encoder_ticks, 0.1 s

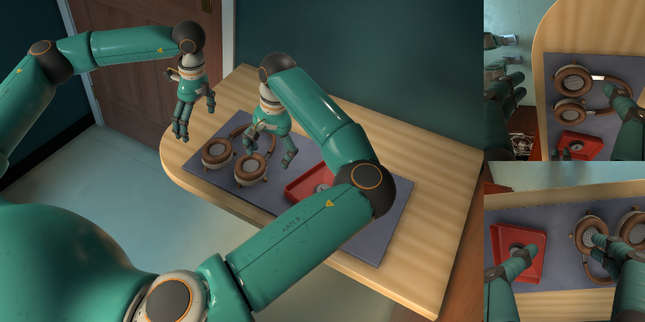R joints 124 63 -77 91 104 -94 -27, 555 -163 144, -1 0 -100, 12 99 0, 72, tips 0 -45 145, 12 44 146, -12 44 147. L joints 125 44 -73 77 -81 97 56, 575 47 148, 1 -1 -100, 100 -9 1, 106, tips 0 62 145, 12 -61 146, -12 -61 146. Torso joints 351. Base. Camera -68 -395 816, 62 30 -72, 46 -89 2
3460,2765,1167,3078,3227,976,1740,72,0,-45,145,12,44,146,-12,44,147,3471,2546,1219,2921,1123,3152,2688,106,0,62,145,12,-61,146,-12,-61,146,351,0,0,2048

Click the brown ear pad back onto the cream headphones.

3460,2765,1167,3078,3227,976,1740,72,0,-45,145,12,43,146,-12,45,147,3475,2558,1224,2930,1130,3163,2686,106,0,62,145,12,-61,146,-12,-61,146,351,0,0,2048
